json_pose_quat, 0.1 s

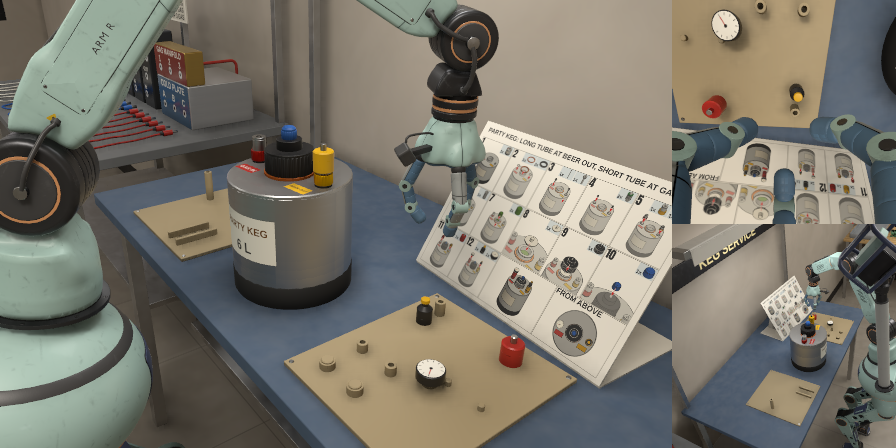R 439 -230 201, 0 2 -100, 45 89 1, 47, tips 0 -31 146, 27 15 146, -27 16 147. Base. Camera -136 -755 556, 53 73 -43, 81 -59 1
{"arm": {"position": [0.439, -0.230, 0.201], "rotation": [0.004, -0.229, -0.973, -0.008], "gripper": 0.047, "thumb": [0.000, -0.031, 0.146], "index": [0.027, 0.015, 0.146], "middle": [-0.027, 0.016, 0.147]}, "base": [0.000, 0.000, 0.000]}

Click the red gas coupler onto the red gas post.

{"arm": {"position": [0.453, -0.272, 0.164], "rotation": [0.000, -0.242, -0.970, -0.006], "thumb": [0.000, -0.032, 0.146], "index": [0.027, 0.016, 0.147], "middle": [-0.028, 0.016, 0.147]}}
